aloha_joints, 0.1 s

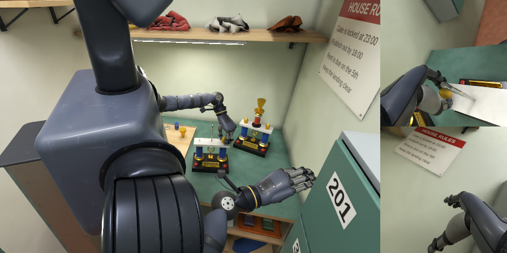R joints -11 13 -38 128 -70 -45 63, 469 -83 1138, 84 -2 -54, 54 -1 84, 96, tips 15 -12 123, 21 106 124, 4 106 125, -13 107 122, -28 104 102. L joints 20 51 -18 78 88 -79 -76, 483 378 968, -1 1 -100, -26 96 1, 24, tips 16 -27 124, 24 -65 125, 7 -66 125, -10 -42 56, -22 -42 51. Torso joints 879. Base. Camera 78 -360 1602, 24 80 -55, 96 -29 -1
[0.346, 0.883, -0.315, 1.368, 1.537, -1.374, -1.334, 0.25, 0.016, -0.027, 0.124, 0.024, -0.065, 0.125, 0.007, -0.066, 0.125, -0.010, -0.042, 0.056, -0.022, -0.042, 0.051, -0.186, 0.222, -0.667, 2.239, -1.224, -0.783, 1.104, 1.00, 0.015, -0.012, 0.123, 0.021, 0.106, 0.124, 0.004, 0.106, 0.125, -0.013, 0.107, 0.122, -0.028, 0.104, 0.102, 0.879, 0.000, 0.000, 0.000]

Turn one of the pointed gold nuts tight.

[0.132, 0.933, -0.201, 1.571, 1.416, -1.082, -0.866, 0.23, 0.017, -0.029, 0.124, 0.024, -0.064, 0.124, 0.007, -0.066, 0.125, -0.011, -0.042, 0.056, -0.022, -0.042, 0.051, -0.186, 0.222, -0.667, 2.238, -1.224, -0.783, 1.104, 1.00, 0.015, -0.012, 0.123, 0.021, 0.106, 0.124, 0.004, 0.106, 0.125, -0.013, 0.107, 0.122, -0.028, 0.104, 0.102, 0.879, 0.000, 0.000, 0.000]
